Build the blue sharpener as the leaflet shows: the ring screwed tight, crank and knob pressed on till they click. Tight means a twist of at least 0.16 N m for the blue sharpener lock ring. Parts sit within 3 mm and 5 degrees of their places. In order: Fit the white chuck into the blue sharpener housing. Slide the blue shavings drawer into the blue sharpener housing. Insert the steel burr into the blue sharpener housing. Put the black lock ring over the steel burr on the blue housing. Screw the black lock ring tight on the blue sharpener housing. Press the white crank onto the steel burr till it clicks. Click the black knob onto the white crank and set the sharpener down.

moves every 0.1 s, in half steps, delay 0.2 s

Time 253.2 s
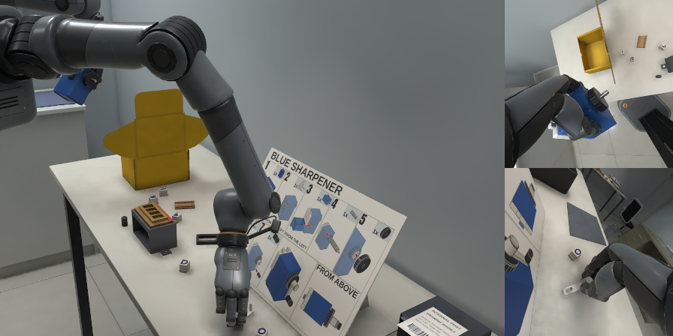C522 R499658448500600500497500400009t516532623i524556625m506559624r487540563e468530462 L378575600460577451461437433051t517485624i527418625m506417625r484417621e296517614

Li498535491r496508499
Rt503522492i499487495m500491495r500500497 Li498535491r496508499
R500490500i499486495r500501497 L500498498505502505500i498535491r496508499
R500480500t503523492 L503500497508502510500i498535491r496508499
R497464505502504500500m500490495 L505500495509504513500i498535491m499521494r496508499
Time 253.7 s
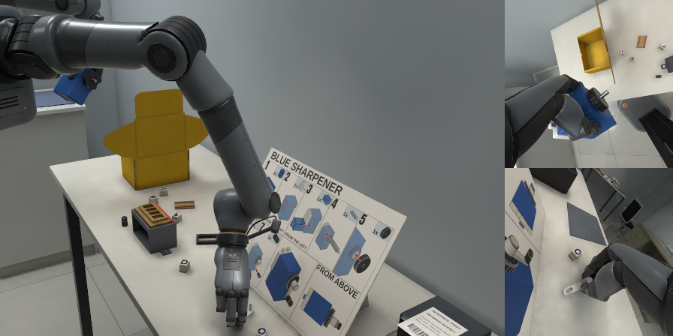C522 R499658448500600500497500400009t516532623i524556625m506559624r487540559e468529462 L378575600459577451461437433051t517485624i527418625m506417625r484417621e297517614

R491452512504506501500t503524491i499485494r500501499 L505498495509504513500i498535491m499521494r496508499
R478444530507512506500t504525490m500489495 Li498535491m499521494r496508500
R464442547510518511500t504528489i499483493r500502499 Li498535491m499521494r496508500
R451446566513526513500m500488494 Li498535491m499521494r496508500
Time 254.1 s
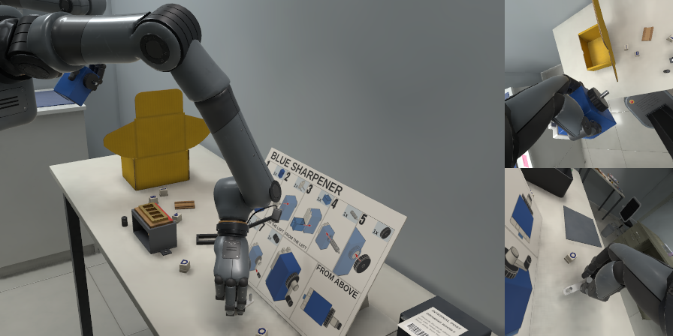C522 R497649450499600502493502400009t516532623i524556625m506558624r487542557e464522456 L379575599451576457465438430051t517485624i527418625m506417625r484417621e302516614

R441450582515532516500 Li498535491m499521494r496508499
R438454588513534522500 Li498535491m499521494r496508499
R439454590513536524500 Li498535491m499521494r496508499
R439456590512536528500 Li498535491m499521494r496508499
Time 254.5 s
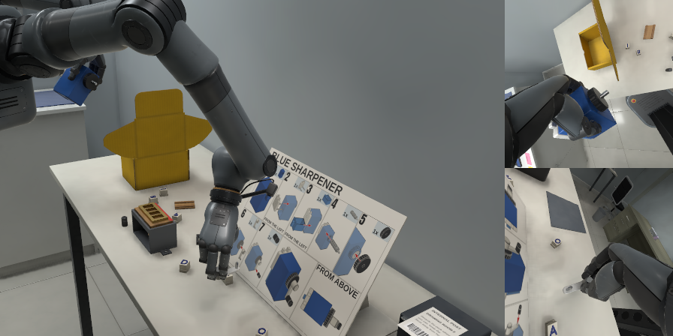C522 R486638466490599513473510404008t516533623i524554625m506559624r486543556e460516451 L379575600451576457465438430051t517485624i527418625m506417625r484417621e302516614

R437456590511534529500 Li498535491m499521494r496508499
R437456592509534531500 Li498535491m499521494r496508499
R437454592506534534500 Li498535491m499521494r496508499
R437456592505532538500 Li498535491m499521494r496508499
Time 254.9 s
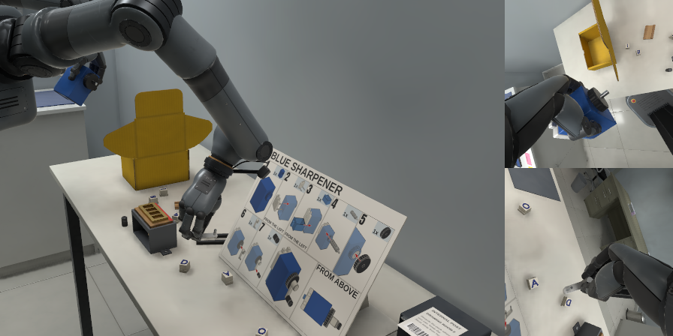C522 R472628486476594525447509416008t516533623i524554625m506559624r486543556e460516451 L379575599451576458465438430051t517485624i527418625m506417625r484417621e302516614

R437458590503532540500 Li498535491m499521494r496508499
R437456592500530541500 Li498535491m499521494r496508499
R437456592498528543500 Li498535491m499521494r496508500
R437458592497528545500e522518538 Li498535491m499521494r496508500
